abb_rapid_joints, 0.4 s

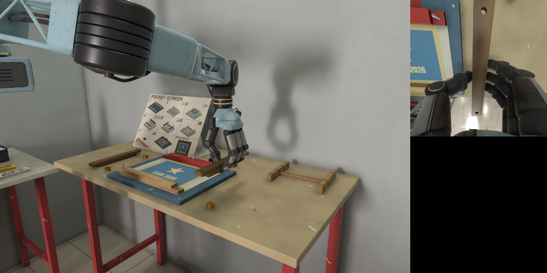R joints 66 99 79 104 78 -81 -71, 677 -179 117, 0 0 -100, 35 -94 1, 24, tips 0 -23 174, 30 24 178, 0 24 177, -30 23 178. Torso joints 778. Camera 168 -948 433, 48 84 -25, 86 -50 -2
MoveAbsJ [66.1,98.7,78.6,103.8,78.4,-81.1,-71.3], vmax, fine, tool0;
g_MoveTo 23.7;
Set_thumb [0.0,-23.4,174.4];
Set_index [30.3,23.6,177.7];
Set_middle [0.0,23.6,177.5];
Set_ring [-30.3,23.5,177.8];
Set_torso [777.6];

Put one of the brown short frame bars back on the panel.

MoveAbsJ [62.2,100.7,77.0,110.7,75.0,-81.8,-60.5], vmax, fine, tool0;
g_MoveTo 9.1;
Set_thumb [0.0,3.0,162.7];
Set_index [30.3,7.7,172.5];
Set_middle [0.0,8.8,173.1];
Set_ring [-30.3,7.6,172.6];
